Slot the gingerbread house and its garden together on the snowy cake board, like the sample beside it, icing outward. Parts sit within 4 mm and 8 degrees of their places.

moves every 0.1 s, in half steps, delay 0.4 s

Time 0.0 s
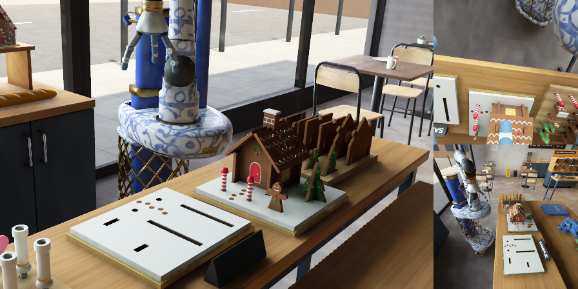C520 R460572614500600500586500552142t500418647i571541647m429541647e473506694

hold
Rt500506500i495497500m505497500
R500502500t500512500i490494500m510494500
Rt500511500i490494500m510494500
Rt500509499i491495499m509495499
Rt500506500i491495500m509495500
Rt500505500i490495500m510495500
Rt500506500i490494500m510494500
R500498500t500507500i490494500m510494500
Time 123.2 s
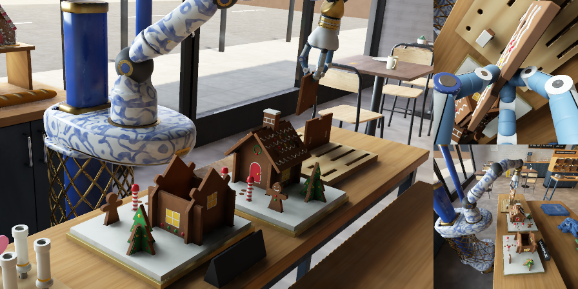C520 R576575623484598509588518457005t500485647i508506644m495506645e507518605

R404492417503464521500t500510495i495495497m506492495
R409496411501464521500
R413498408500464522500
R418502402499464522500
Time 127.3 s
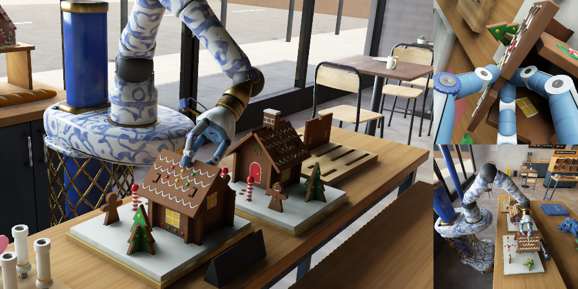C520 R496602501452560436537580547005t500485647i508506644m495506645e469512568

R500500500t500509496i497495498m505494497
Rt500504498i499498499m502497498
Rt500499500i501500500m499500500
Rt500499500i501501500m499501500
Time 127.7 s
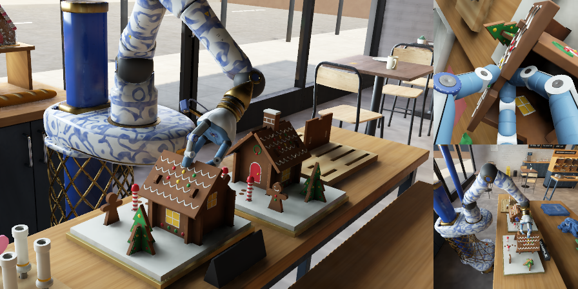C520 R496603501452560436537580547005t500485647i508506644m495506645e470513568

Rt500498500i502501500m498501500
Rt500498500i502501500m498501500
Rt500497500i504501500m496501500
Rt500498500i503501500m497501500
Rt500500499
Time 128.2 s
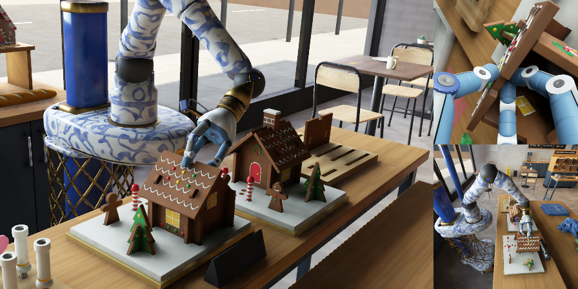C520 R496603501452560436537580547008t500483647i509507645m494507645e470513568

Rm497501500
Rt500501500i502501501m495501501
Ri503501501m495501501
Ri503501502m496501501
Ri503501501
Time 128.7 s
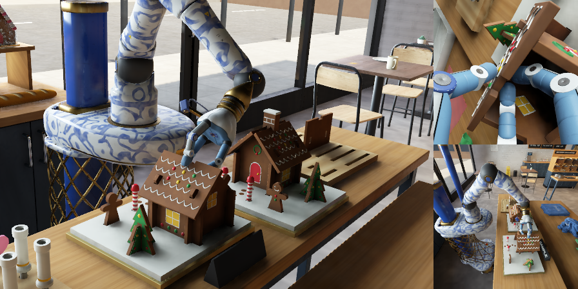C520 R496603501452560436537580547015t500481646i512508645m490508645e470513568

hold
Rm499500500
R506492507
R512480517
R522462533
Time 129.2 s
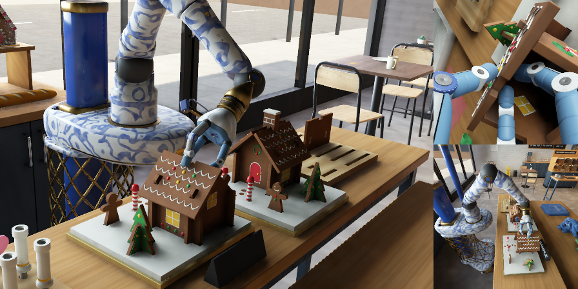C520 R496603501452560436537580547020t500482647i515509646m485509646e470513568

R535444548501500498500t500498500i501501500m498501500
R546434566504496497500t500495500i504502500m496502500
R555430579505490498500e494466550
R560436588508484497500e490468553
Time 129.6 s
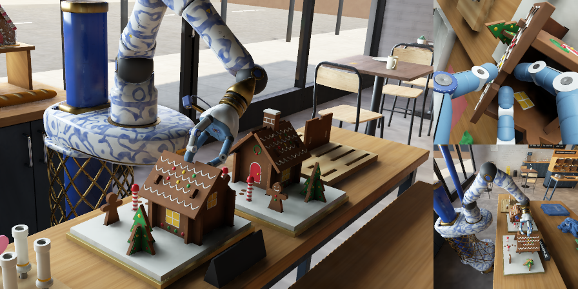C520 R498600504452560436537580547021t500482647i516510646m484509646e470512569

R560446593512478494500e487468556
R563458596514472493500
R563466601517466492500
R564476603521462492500
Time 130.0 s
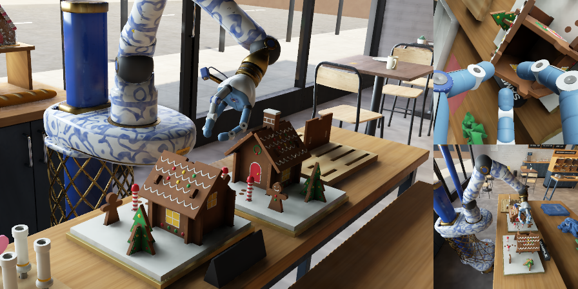C520 R509586519457563435536578552028t500477647i519511646m481511646e470504579

R565486606523460493500
R566494604524460496500e489488528
R566502604524460496500e496494514
R566510604525460499500e505500503
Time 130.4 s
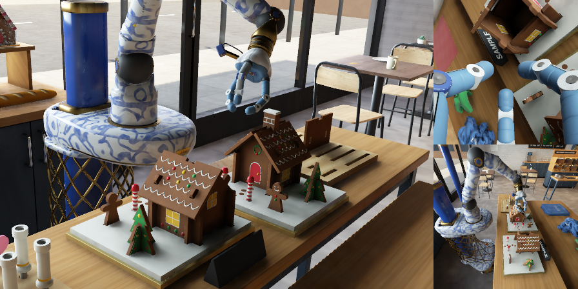C520 R524577541476572435526570567030t500477647i520512646m480511646e467498592

R563514605524458500500e515506492
R564520603523458502500
R564526603525458503500
R566528604524458505500
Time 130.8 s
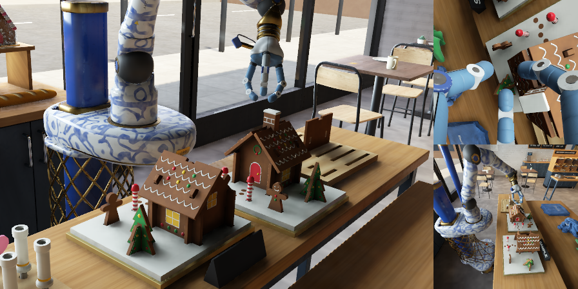C520 R539577565497583444505556583030t500477647i520512646m480511646e465495599

R566532604523458507500
R565534601523460508500
R565534601523460508500e579554473
R563536601520460509500e586560483
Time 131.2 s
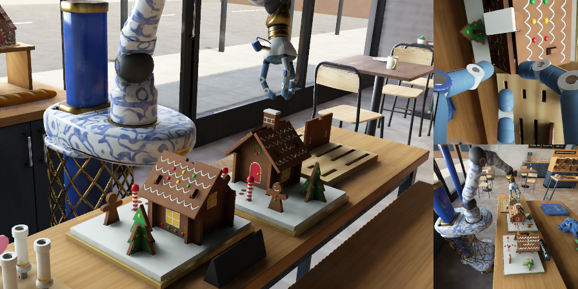C520 R553581588510591460477541588030t500477647i520512646m480511646e470497596

R564536603519460511500
R566538604516466512500
R565540601514472509500
R561542600508478506500
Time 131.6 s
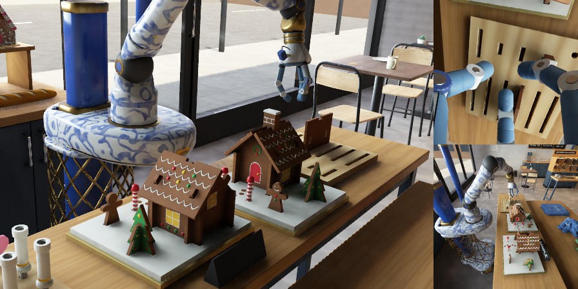C520 R567588611512597478448525582030t500477647i520512646m480511646e486506590

R556542593507484503500
R547540578504490502500
R537538557
R523532535501498498500e526536525
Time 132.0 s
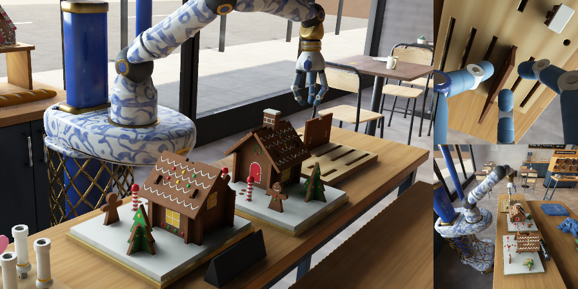C520 R581597634507599492428511569030t500477647i520512646m480511646e506521594

R511524514
R505514504
hold
hold
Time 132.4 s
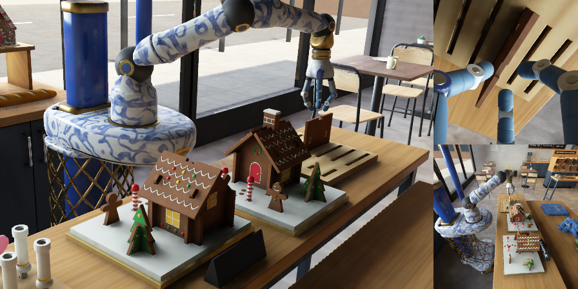C520 R590605649505600494424508564030t500477647i520512646m480511646e519533607

hold
hold
R498512499
R498524499t500503500i498499500m502499500
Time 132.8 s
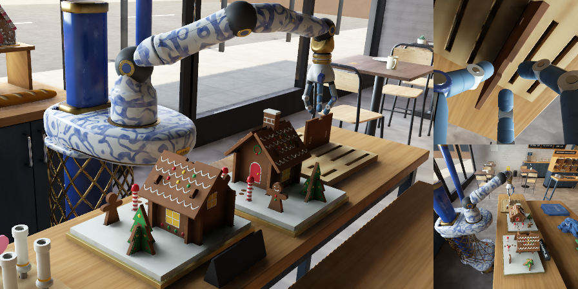C520 R591607650506600494424508564030t500477647i520512646m480511646e520536608

R500532500t500503499i498499499m502499499
R500534500t500506497i493496497m507496497
R498526499t500504500i497498500m503498500
R500516500t500503501i498499501m502499501
Ri499500502m501500502
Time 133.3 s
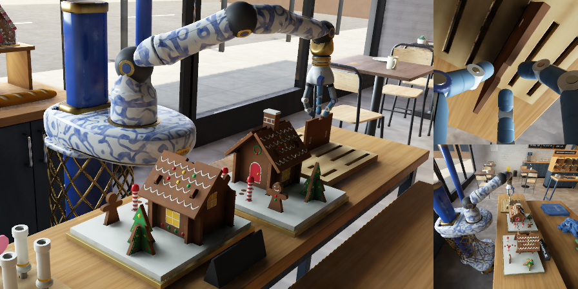C520 R591610650506600494424509564029t500477647i520511646m481511646e521536608

R500502500t500504501i497499501m503499501
Rt500505500i496498500m504498500
Rt500505500i496497500m504497500
Rt500501500i496497500m504497500
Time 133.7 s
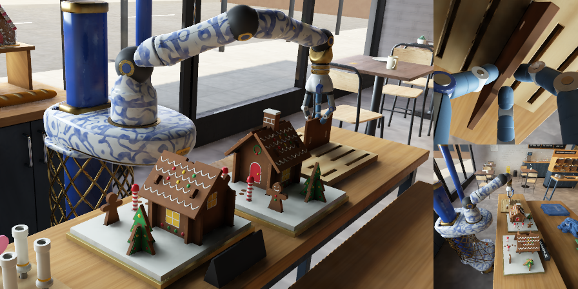C520 R591616650506600494424508564020t500482646i516509646m485509646e522538607

Ri495497500m505496500
Rt500500499i495496499m505496499
Ri494496499m506496499
Ri494496499m506496499
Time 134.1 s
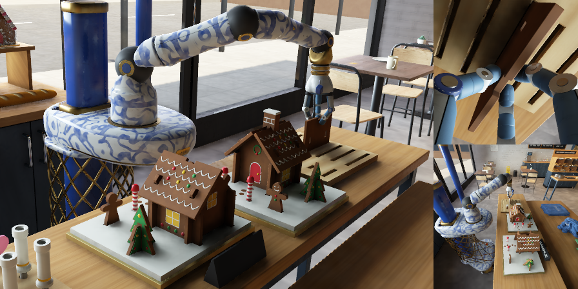C520 R591616650506600494424509564014t500486647i513508647m487508647e522539607

Rm506496499
Rt500505498i497497498m504497498
Rt500509497i493495495m507495495
Rt500512495i489493492m511493492
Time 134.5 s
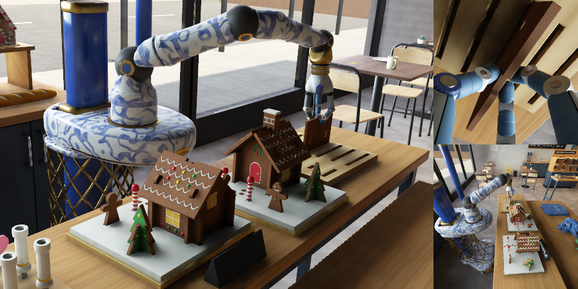C520 R591616650506600494424509564009t500484648i509506647m491506648e522539607

Rm511493492
hold
hold
R500484500m510493493
R498466499
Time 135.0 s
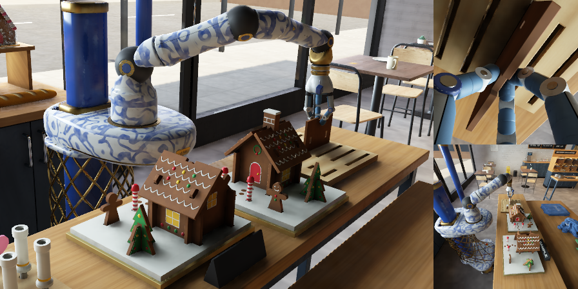C520 R591616650506600494424508564005t500484647i506505647m494505647e522539607

R496438494500502500500
R493414488502504501500
R481400471503510504500
R472398451504518506500e468458469
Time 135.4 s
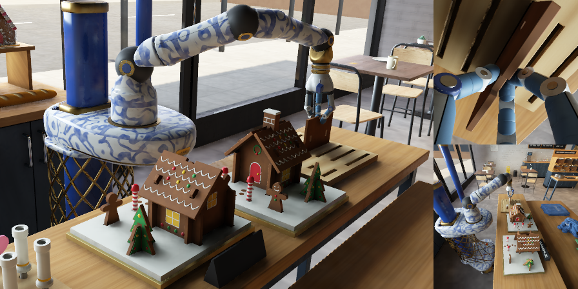C520 R591614650506600494424508564004t500484647i506505646m494505647e522538608

R463404434507526508500
R456414420511532510500
R449426412514540513500
R446434404516546512500
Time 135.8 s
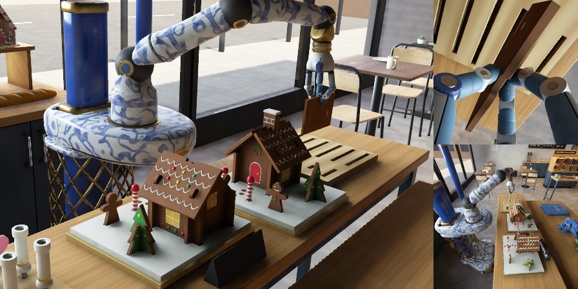C520 R588595646505600495428507569004t500484647i506505646m494505647e517530606

R444444398517546510500
R440450397517546510500e428474437
R440458397518546509500
R440462394519546507500
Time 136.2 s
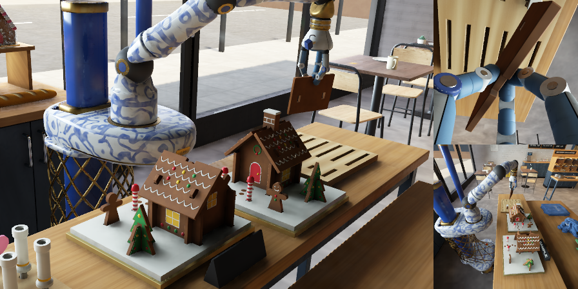C520 R578577628498600505449495586004t500484647i506505646m494505647e506520595

R437464390520546505500
R437468390521546503500
R437472390522548501500
R435476390521548499500e412494465
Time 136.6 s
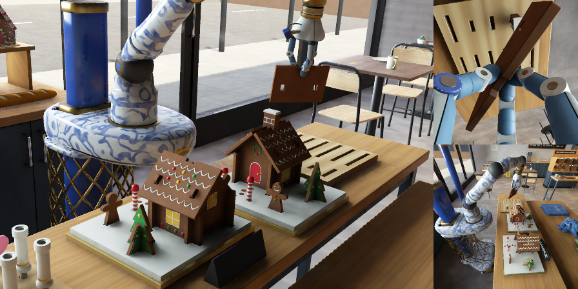C520 R565567606497598519481480596004t500484647i506505646m494505647e489513581

R435480390520546496500
R434486391518544495500
R433500393516542494500
R434516396513536495500
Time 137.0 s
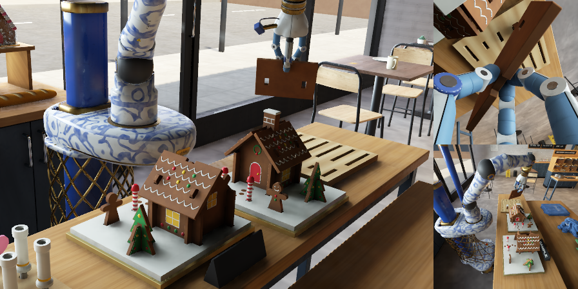C520 R551560583506594534516465592004t500484647i506505646m494505647e469509573

R434532400511528496500
R437544404509520495500
R437554408504512497500
R439564409501506498500e466544460
